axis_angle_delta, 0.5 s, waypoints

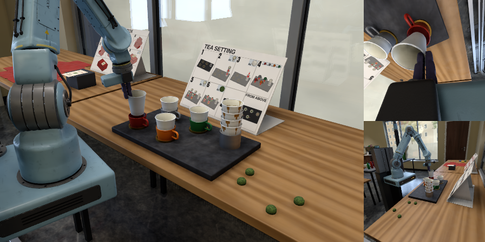R 397 221 131, 13 -2 -99, -98 17 -13, 3. Base. Camera -80 -750 505, 54 74 -41, 80 -59 -1

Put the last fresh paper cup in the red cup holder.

position: 0.0 0.0 -4.4; rotation: -1.00 -0.04 0.01 2.9; gripper: 0.0
base: 0.0 0.0 0.0
